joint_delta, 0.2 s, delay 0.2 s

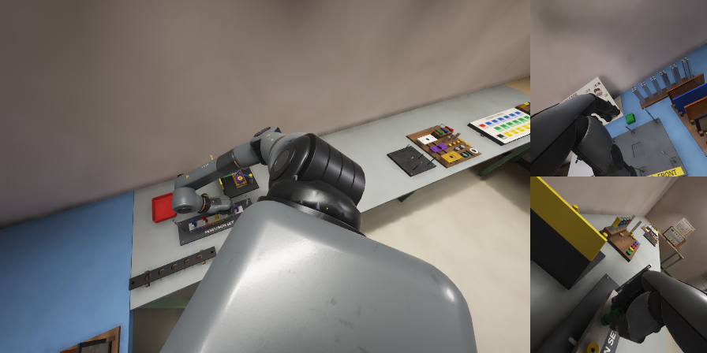R joints 31 50 -60 79 -128 102 -16, 383 -307 71, -7 1 -100, -63 -77 4, 5, tips 16 38 123, 25 61 125, 6 57 124, -14 43 56. L joints 28 133 -48 144 -117 60 -67, 329 402 348, 0 1 -100, -51 -86 -1, 96, tips 17 13 122, 29 -106 123, 6 -107 125, -18 -107 121. Torso joints 813. Base. Head -65 54. Camera 82 -67 798, 25 -54 -81, -91 -42 0

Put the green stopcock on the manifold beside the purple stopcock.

R500501501501501500500506t500498500i500503500m500504500r500499501 L499498500500499501501500 B500500500
